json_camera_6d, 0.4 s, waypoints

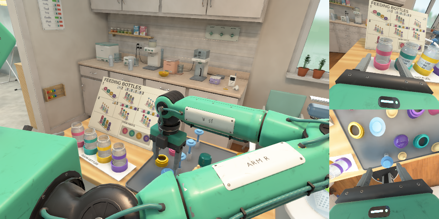R 4 172 660, -6 90 42, 83 28 -48, 72. L -441 127 880, 55 -23 80, 83 29 -48, 76. Base. Camera 585, 6 -91 -42
{"right": {"position": [0.004, 0.172, 0.660], "rotation": [0.553, -0.323, 0.768, 0.831, 0.284, -0.478], "gripper": 0.072}, "left": {"position": [-0.441, 0.127, 0.880], "rotation": [0.123, -0.928, -0.351, 0.828, 0.291, -0.479], "gripper": 0.076}, "base": [0.000, 0.000, 0.000]}

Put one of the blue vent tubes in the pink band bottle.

{"right": {"position": [0.014, 0.184, 0.659], "rotation": [0.553, -0.322, 0.769, 0.831, 0.278, -0.482], "gripper": 0.072}, "left": {"position": [-0.441, 0.127, 0.880], "rotation": [0.123, -0.928, -0.350, 0.829, 0.290, -0.479], "gripper": 0.076}, "base": [0.000, 0.000, 0.000]}
